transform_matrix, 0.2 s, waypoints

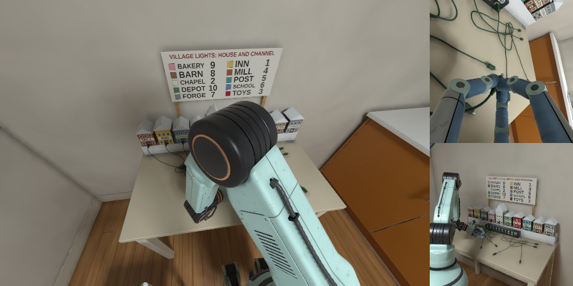R 372 43 903, 52 -73 -44, -57 -68 46, 1, tips 0 -12 145, 1 0 140, -11 7 146. Base. Camera 54 199 1503, 69 -10 -71, -14 -99 0
matrix: 0.638 -0.572 0.516 0.372 -0.018 -0.681 -0.732 0.043 0.770 0.458 -0.444 0.903; gripper: 0.001; thumb: 0.000 -0.012 0.145; index: 0.001 0.000 0.140; middle: -0.011 0.007 0.146
base: 0.000 0.000 0.000

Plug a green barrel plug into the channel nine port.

matrix: 0.617 -0.233 0.752 0.443 0.216 -0.868 -0.447 -0.006 0.757 0.438 -0.485 0.898; gripper: 0.005; thumb: 0.000 0.005 0.135; index: -0.010 -0.006 0.131; middle: 0.009 -0.010 0.130
